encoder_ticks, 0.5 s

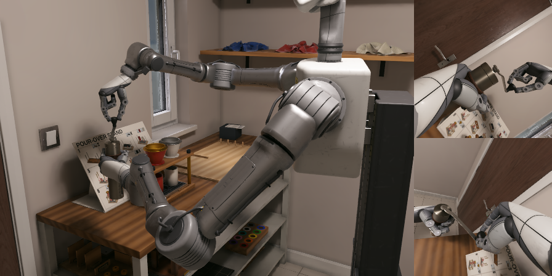R joints 77 42 -54 91 71 -70 23, 753 -67 1262, 0 0 -100, 77 64 0, 7, tips 16 35 134, 17 68 135, 7 48 67, -11 46 60. L joints 34 32 -40 100 139 18 -5, 713 -4 1163, 33 -93 16, -93 -35 -10, 0, tips 19 -43 121, 22 -46 100, 6 -35 93, -10 -32 85. Torso joints 892. Base. Camera 36 1105 1564, 30 -91 -27, -95 -31 -1
2919,2521,1432,3083,2858,1247,2312,7,16,35,134,17,68,135,7,48,67,-11,46,60,2433,2410,1588,3189,3631,2249,1994,0,19,-43,121,22,-46,100,6,-35,93,-10,-32,85,892,0,0,2048

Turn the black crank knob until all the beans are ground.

2913,2537,1431,3110,2867,1240,2323,0,18,52,128,19,51,130,7,48,68,-11,46,61,2428,2405,1594,3189,3625,2253,1993,0,28,-85,99,20,-48,57,6,-44,58,-8,-45,52,893,0,0,2048
